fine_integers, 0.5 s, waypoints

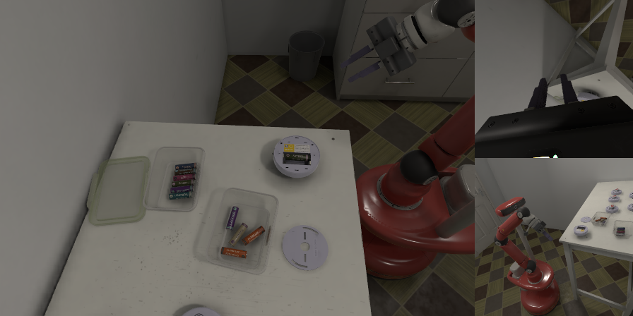R 382 5 1039, 69 -4 -72, -53 64 -55, 27. Camera 550 576 1519, 12 -54 -83, -99 -11 -7
38190,494,103920,-10041,22067,-4574,2705

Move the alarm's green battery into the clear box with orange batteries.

40318,6309,104194,-19474,17442,-8599,2705
